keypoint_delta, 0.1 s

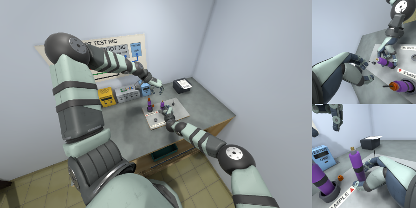R 45 571 474, -61 50 62, 71 0 70, 40, tips 13 13 104, 20 65 105, 5 66 105, -8 34 55. L 7 444 504, 5 99 13, -100 5 1, 28, tips 13 -19 104, 20 -59 105, 5 -59 105, -9 -34 56. Base. Head 39 47. Camera 611, 0 74 67, 100 0 0

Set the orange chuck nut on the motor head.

R500500500497500497503500503t500500500i500500500m500500500r500500500 L492513507505499506495502493t500500500i500500500m500500500r500500500 B500500500 E499500
